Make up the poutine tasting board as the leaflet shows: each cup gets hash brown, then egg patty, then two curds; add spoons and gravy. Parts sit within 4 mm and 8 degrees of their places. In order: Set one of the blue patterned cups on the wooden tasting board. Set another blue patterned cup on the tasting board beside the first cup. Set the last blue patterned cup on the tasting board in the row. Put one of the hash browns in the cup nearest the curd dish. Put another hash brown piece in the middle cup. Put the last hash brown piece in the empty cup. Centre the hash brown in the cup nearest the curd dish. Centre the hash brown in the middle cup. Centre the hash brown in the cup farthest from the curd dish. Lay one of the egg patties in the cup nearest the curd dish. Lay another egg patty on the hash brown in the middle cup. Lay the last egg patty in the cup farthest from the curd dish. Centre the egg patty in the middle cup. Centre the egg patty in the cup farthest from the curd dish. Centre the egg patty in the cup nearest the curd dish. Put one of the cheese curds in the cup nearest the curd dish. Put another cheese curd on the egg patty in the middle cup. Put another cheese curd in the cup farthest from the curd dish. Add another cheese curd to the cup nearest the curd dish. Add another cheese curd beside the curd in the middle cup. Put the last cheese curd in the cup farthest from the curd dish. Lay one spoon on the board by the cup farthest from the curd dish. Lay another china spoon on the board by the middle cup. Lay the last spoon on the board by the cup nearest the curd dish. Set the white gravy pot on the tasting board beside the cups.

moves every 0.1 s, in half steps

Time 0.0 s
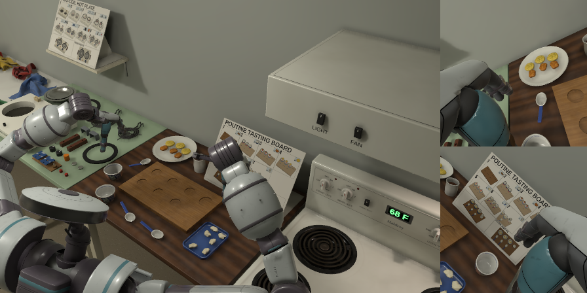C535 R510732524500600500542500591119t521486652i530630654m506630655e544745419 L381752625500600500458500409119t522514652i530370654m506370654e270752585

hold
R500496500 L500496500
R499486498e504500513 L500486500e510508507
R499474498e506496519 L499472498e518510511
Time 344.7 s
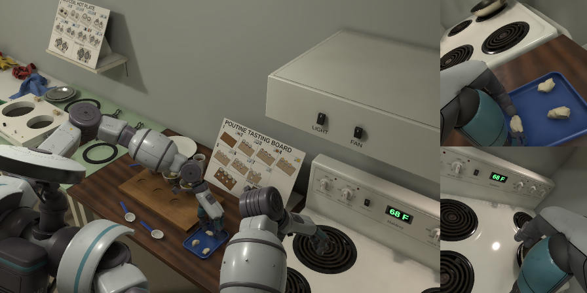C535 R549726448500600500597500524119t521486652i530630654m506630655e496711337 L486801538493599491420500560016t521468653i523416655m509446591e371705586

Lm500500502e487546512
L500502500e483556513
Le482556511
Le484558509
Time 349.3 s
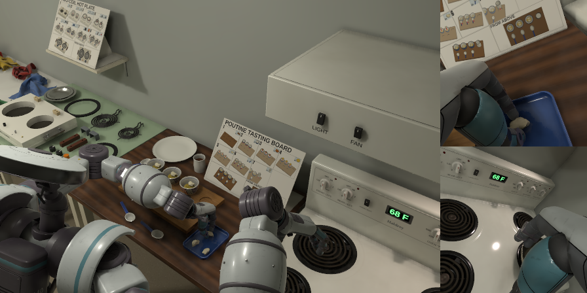C535 R549726448500600500597500524119t521486652i530630654m506630655e496711337 L485802539510599496454501411006t521462653i524425655m509446593e372749583

Lm500500496
hold
Lm500500496
Lm500500497
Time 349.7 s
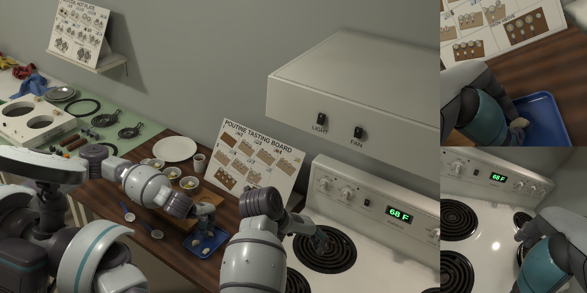C535 R549726448500600500597500524119t521486652i530630654m506630655e496711337 L485802539510599495454501411004t521461653i524426655m509446589e372749583

Lm500500497
L500502500i500503499
L500500500
hold
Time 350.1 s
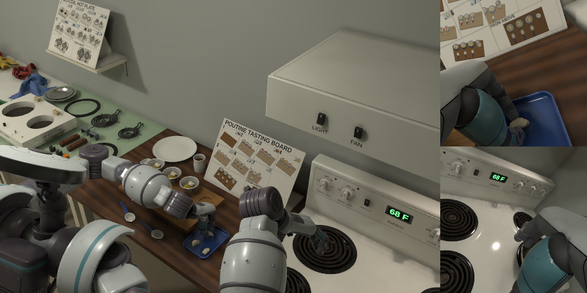C535 R549727448500600500597500524119t521486652i530630654m506630655e496711337 L485802539510599495454501411003t521460653i524427654m509446586e372749583

L500498500
L500494500
L500492500
L500492500t500497499
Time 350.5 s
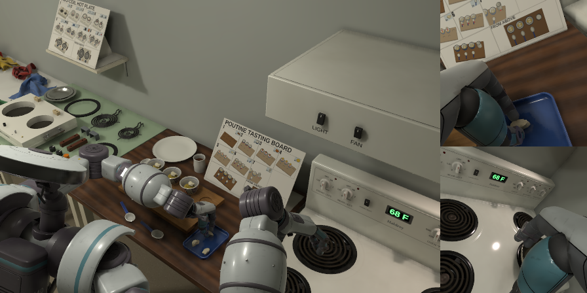C535 R549726448500600500597500524119t521486652i530630654m506630655e496711337 L485801539510599496454501411002t521459653i524428654m509446586e372749583

L500492500
L500494500
hold
hold
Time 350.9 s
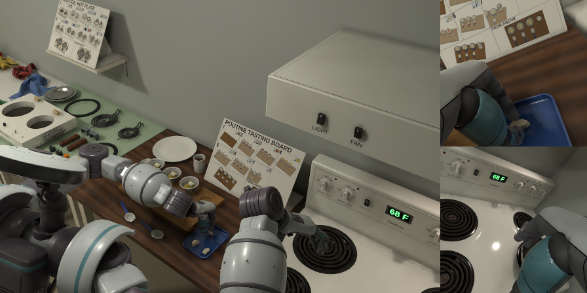C535 R549727448500600500597500524119t521486652i530630654m506630655e496711337 L485800539510599496454501411001t521459653i524428654m509446586e372749584

L501474502500502500500
L498450507500508500500e491466511
L495444518500526500500e463456523
L488454531500548500500e432462530
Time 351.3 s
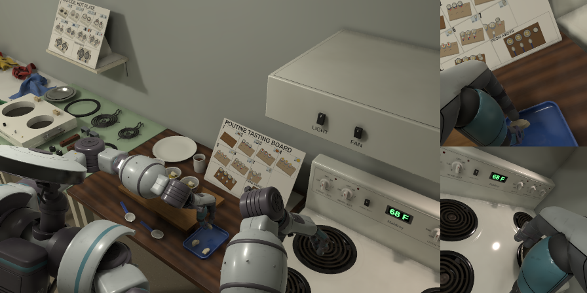C535 R549727448500600500597500524119t521486652i530630654m506630655e496711337 L484790541509599495442501418001t521459653i524428654m509446586e369743586

L483468542498566501500e404470536
L481482549498576499500e395480533
L483490549498576499500e403486526
L484490544498574499500e422468518
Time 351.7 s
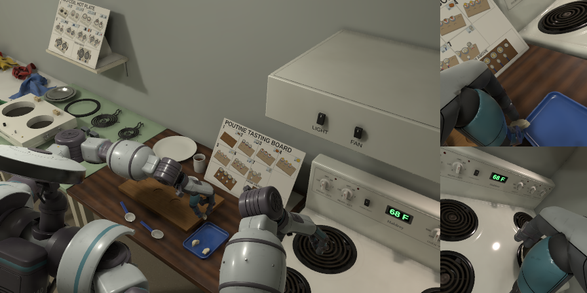C535 R549726448500600500597500524119t521486652i530630654m506630655e496711337 L480787550504600491408500460001t521459653i524428654m509446586e350737592

L485490542498570499500e439466513
L487488541497566497500e457480508
L486494539496564499500e472504504
L487492541498562499500e487514500
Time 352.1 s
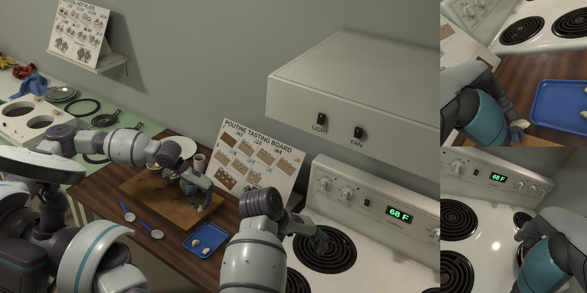C535 R549726448500600500597500524119t521486652i530630654m506630655e496711337 L477784559499599490400500508001t521459653i524428654m509446586e341732594

L488494539498562499500
L488494539498564501500e518514497
L486494539499568502500e532512495
L487490541499572502500e545514491
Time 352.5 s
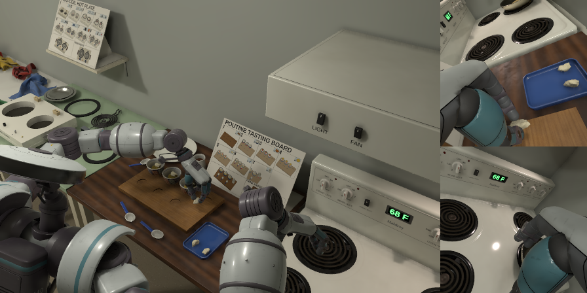C535 R549726448500600500597500524119t521486652i530630654m506630655e496711337 L473782567495599491415500553001t521459653i524428654m509446586e344735593

L485492542499578502500e561514487
L484492544499580502500e575502485
L482492545499582502500e580494481
L482492545501582502500e586486479
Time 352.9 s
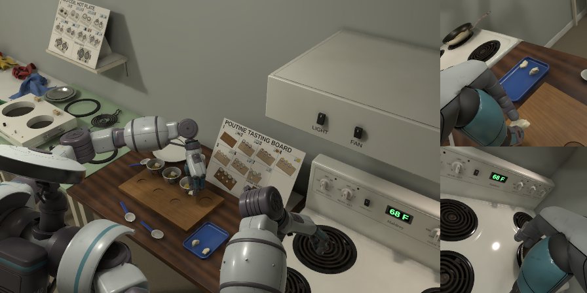C535 R549726448500600500597500524119t521486652i530630654m506630655e496711337 L469780577491600495459501591001t521459653i524428654m509446586e357737591

L484492544501582504500e588478474
L482490545503584503500e586460475
L481488543503584503500e578428475
L481490543503582503500e567406474
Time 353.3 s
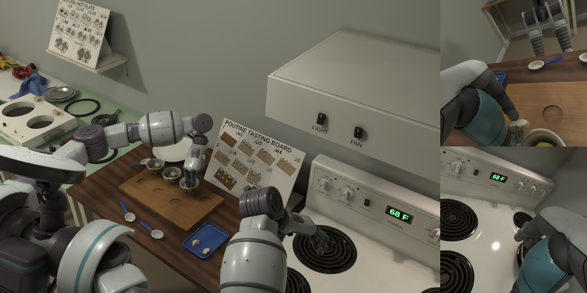C535 R549727448500600500597500524119t521486652i530630654m506630655e496711337 L465778587491600502519500598001t521459653i524428654m509446586e373729586

L483488542503576503500e561404472
L484490538503566503500e545428475
L489492528503548503500e534452480
L492496517503530503500e521464486
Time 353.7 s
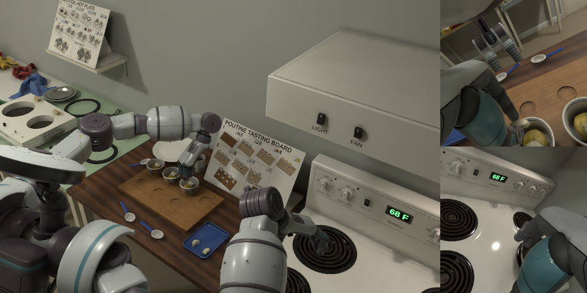C535 R549727448500600500597500524119t521486652i530630654m506630655e496711337 L463776594492600506555500583001t521459653i524428654m509446586e382713582

L496500507503516503500e510478491
L499500502
hold
hold
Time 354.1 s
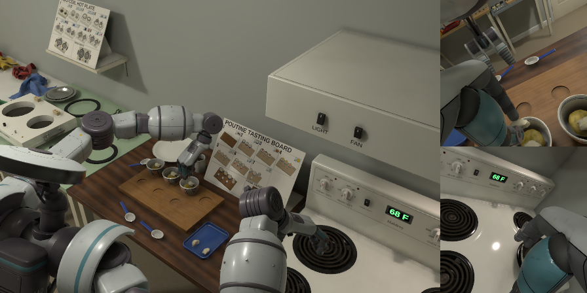C535 R549727448500600500597500524119t521486652i530630654m506630655e496711337 L462776595491599507561500579001t521459653i524428654m509446586e383711581

L501514504493496506500e522506489
L504530505484492511500e547500474
L506536505483492513500e562488461
L506532507486494510500e564480456
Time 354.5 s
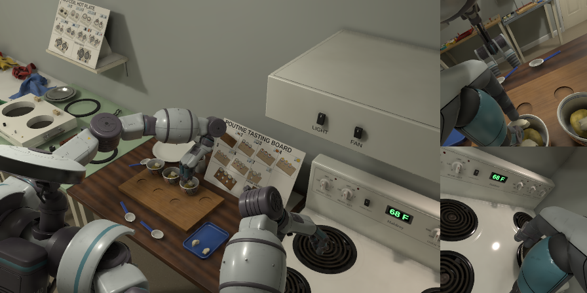C535 R549726448500600500597500524119t521486652i530630654m506630655e496711337 L463782595483599496557513581001t521459653i524428654m509446586e391710576

L506524505492496507500e553486462
L501518504495498504500e528498475
L499512502e512504490
hold
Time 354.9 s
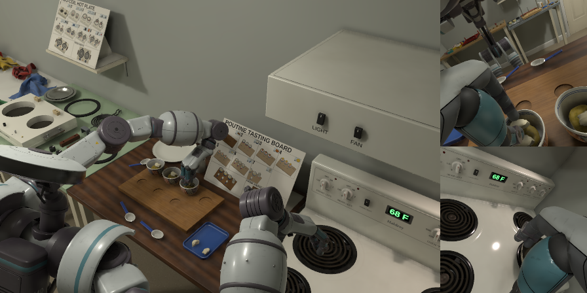C535 R549726448500600500597500524119t521486652i530630654m506630655e496711337 L463786596481598492555517582001t521459653i524428654m509446586e399709570

hold
hold
hold
hold
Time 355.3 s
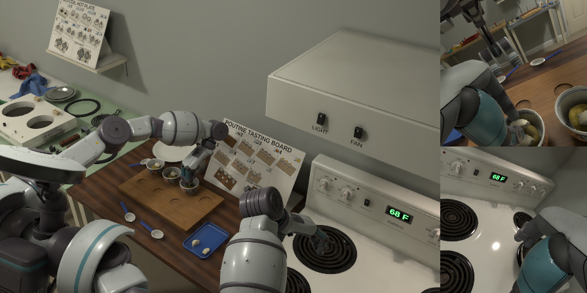C535 R549727448500600500597500524119t521486652i530630654m506630655e496711337 L463786596481598492555517582001t521459653i524428654m509446586e399709570

L499500498
L499502498
hold
hold
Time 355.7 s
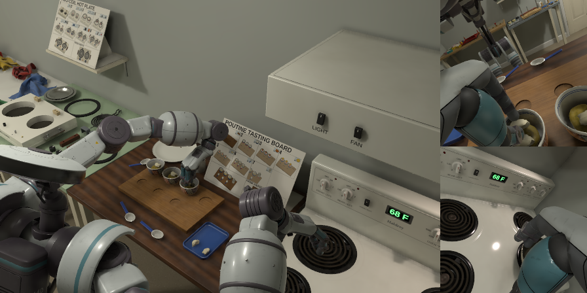C535 R549726448500600500597500524119t521486652i530630654m506630655e496711337 L463786596481598492555517582001t521458653i524428654m509446586e399709570

hold
L499500498t500499500i500501500
L497500497t499500500i500501500e492502507
Lt500501500i500499500e492504507
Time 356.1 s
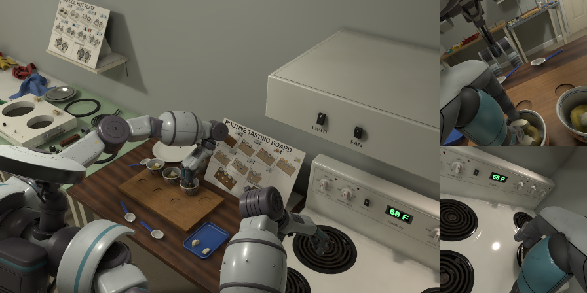C535 R549727448500600500597500524119t521486652i530630654m506630655e496711337 L463786595481598493555517582002t521459653i524427654m509446586e398709571

Lt500501500
L500498500i500499500
L500492500
L500480500i500498500m500500501
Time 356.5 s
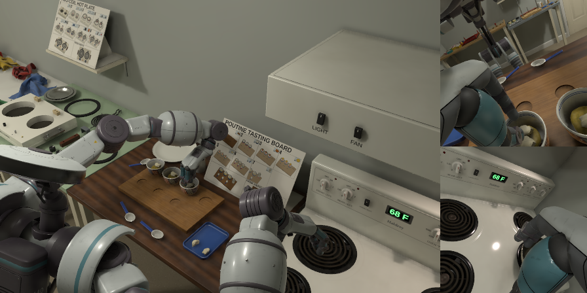C535 R549727448500600500597500524119t521486652i530630654m506630655e496711337 L463785595481598492555517582003t521460653i524426654m509446586e398709571

L500470500503500497500t500501500i499497500m500500503e494470502
L498464499512500492500e470450513
L497462497519502486500m500500503e452440522
L497468497519502486500t501501500i500499500m500500503e448454523
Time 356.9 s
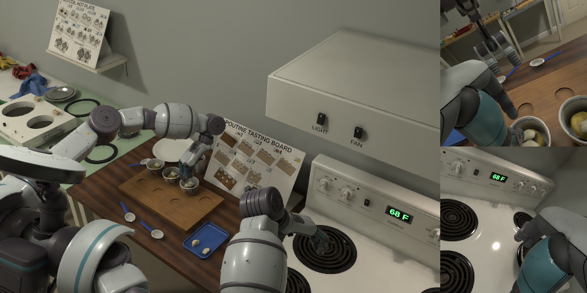C535 R549727448500600500597500524119t521486652i530630654m506630655e496711336 L462777595488599503557505582005t521460653i524423654m509446589e392700574

L498476499514500490500
L499490498507500494500m500500503
L502496499
hold
